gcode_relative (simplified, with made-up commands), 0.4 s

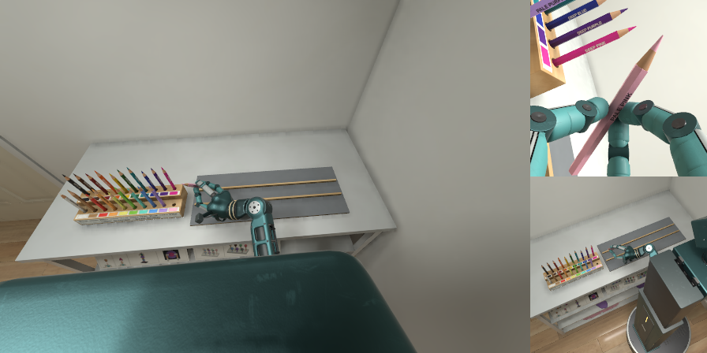R -154 502 146, -68 73 3, 60 53 60, 7, tips 0 -19 152, 7 4 152, -7 4 153. Base. Head 85 52. Camera 36 75 717, 5 61 -79, 100 -9 0

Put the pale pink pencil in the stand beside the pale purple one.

G91 G1 X-84.1 Y-21.0 Z-0.8 A-21.7 B20.8 C-10.1 S0.0
